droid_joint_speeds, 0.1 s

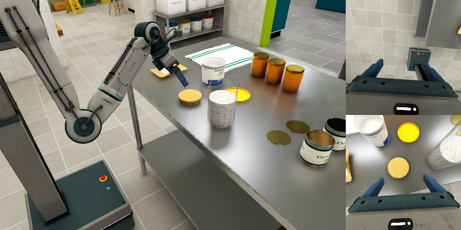R joints 6 29 125 22 -99 22, 517 -367 1035, 48 -9 -87, -14 -99 2, 110. L joints -17 144 122 131 -48 25, 451 379 1252, 0 0 -100, 0 -100 0, 110. Torso joints 879. Camera 65 -1079 1459, 41 70 -58, 84 -54 -5

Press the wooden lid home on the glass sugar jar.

[0.00, -0.08, -0.01, -0.09, -0.02, 0.01, 0.00, 0.00, 0.01, 0.00, 0.01, 0.00, 0.00, 0.00, 0.000]
